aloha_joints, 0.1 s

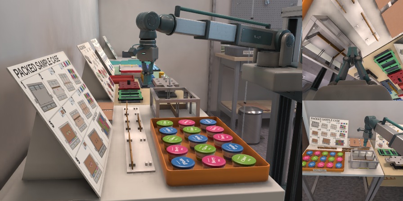R joints -25 96 150 138 0 -96 -26, 727 310 135, 0 0 -100, 78 -63 1, 0. Torso joints 650. Camera 832 1409 328, -11 -97 -24, -99 11 0
[-0.431, 1.681, 0.150, 0.138, -0.005, -1.678, -0.458, 0.00, 0.650]

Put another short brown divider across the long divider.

[-0.407, 1.656, 0.162, 0.150, -0.024, -1.666, -0.693, 0.19, 0.650]
